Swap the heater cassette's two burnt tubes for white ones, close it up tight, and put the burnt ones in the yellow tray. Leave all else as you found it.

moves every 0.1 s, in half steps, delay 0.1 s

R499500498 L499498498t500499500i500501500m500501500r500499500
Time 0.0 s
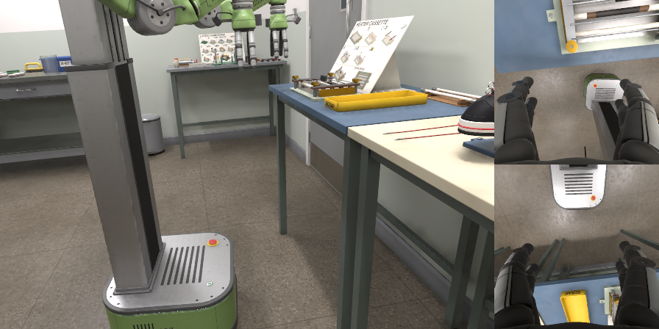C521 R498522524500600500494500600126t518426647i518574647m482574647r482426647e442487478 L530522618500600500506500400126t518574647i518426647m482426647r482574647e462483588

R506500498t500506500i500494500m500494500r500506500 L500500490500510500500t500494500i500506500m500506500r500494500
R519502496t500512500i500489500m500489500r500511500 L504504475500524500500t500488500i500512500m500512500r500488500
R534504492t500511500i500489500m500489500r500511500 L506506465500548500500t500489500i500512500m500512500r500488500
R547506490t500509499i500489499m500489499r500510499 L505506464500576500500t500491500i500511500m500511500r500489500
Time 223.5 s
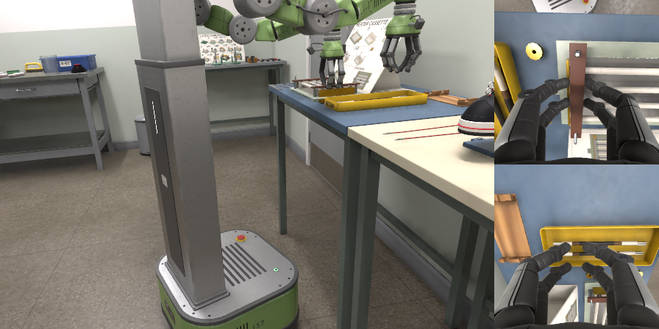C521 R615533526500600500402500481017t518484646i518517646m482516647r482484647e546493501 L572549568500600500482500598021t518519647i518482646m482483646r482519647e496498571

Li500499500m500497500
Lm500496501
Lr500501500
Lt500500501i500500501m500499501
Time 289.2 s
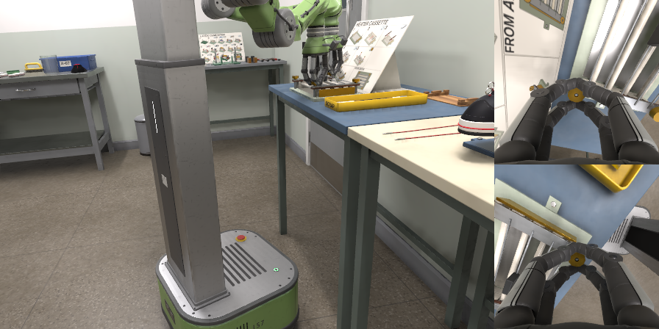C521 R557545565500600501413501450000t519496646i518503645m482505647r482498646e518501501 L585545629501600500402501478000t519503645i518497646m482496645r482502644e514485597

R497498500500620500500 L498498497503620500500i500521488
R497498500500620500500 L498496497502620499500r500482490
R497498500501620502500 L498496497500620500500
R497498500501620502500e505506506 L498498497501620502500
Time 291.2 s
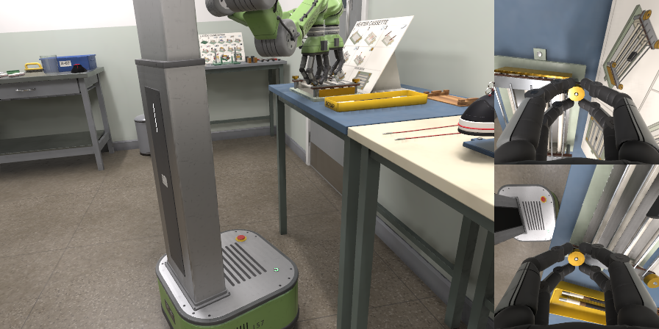C521 R557544565500600500570500571015t518484646i518515646m482515646r482485646e519505502 L585544629501600500588499547014t518516646i518486646m482485646r482515646e514490597

R499500498500380500500i500501500m500502500r500498500e498474494 L497500500500380500500t500500501i500497500m500498500r500502500e503502500
R500500497500380500500m500499500r500501500 L500500500498380501500t500499500i500501500m500501500r500499500
R500500497500380500500t500501500 L500498500498380501500
R499498498500380500500 L499498498498380501500
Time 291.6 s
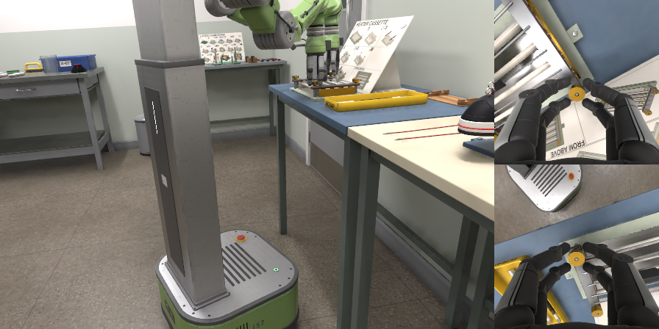C521 R557544565500600500488500599017t518484647i518517646m482517646r482483647e518500501 L585544629501600500518500598017t518516647i518483647m482483647r482517646e514489597

R497498500500380500500r500501500 L498498497500380500500e499494498
R497498500502380499500 L496498498500380500500
R499500498502380499500 L497498500499380498500
R499500498499380498500 L499500498499380498500
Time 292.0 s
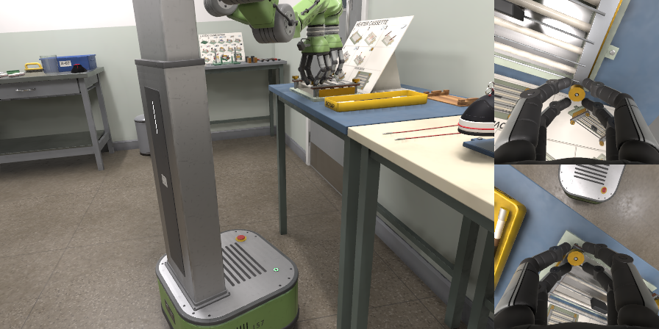C521 R557544565500600501415500553016t518484647i518516646m482516646r482484647e518496500 L585544629501600500435500576016t518516647i518484646m482484647r482516646e514488597

R499498498499380498500 L499498498500380500500
R499498498500382500500 L499498498498380501500e503492500
R499498498500382500500 L499498498497380500500
R499498498502380499500 L497498500499380498500
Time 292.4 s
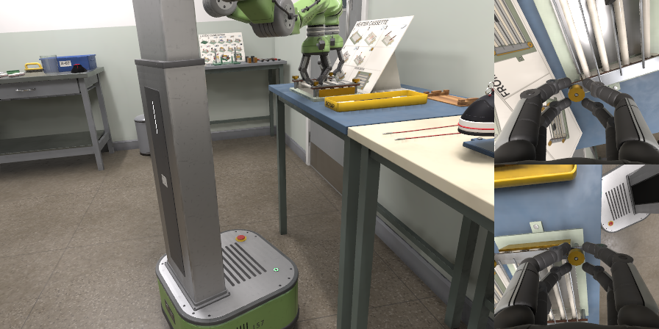C521 R557544565500600500406500467016t518484647i518516646m482516646r482484647e518492500 L585544629500600500400500496016t518516647i518484646m482484647r482516646e514486597

R497500500502380499500e500500500 L497498500500380500500
R497498500500380500500 L496498498500380500500
R499498498499380498500e502504503 L499498498500380500500
R499500498500380500500 L499498498500380500500
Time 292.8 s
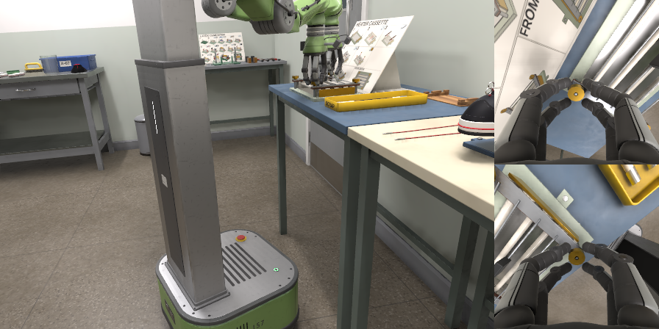C521 R557544565500600500467500406016t518484647i518516646m482516646r482484647e517491500 L585544629500600500440500420016t518516647i518484646m482484647r482516646e514483597

R499498498500380500500e501502502 L499498498499380498500
R499498498502380499500t500503500i500498500m500498500r500503500e501508502 L497498500499380498500t500497500i500502500m500503500r500498500
R499498498502380499500t500505500i500495500m500496500r500505500 L497498500500380500500t500495500i500505500m500505500r500496500
R499500498500380500500t500505500r500505500e501502502 L499498498498382501500m500505500r500496500
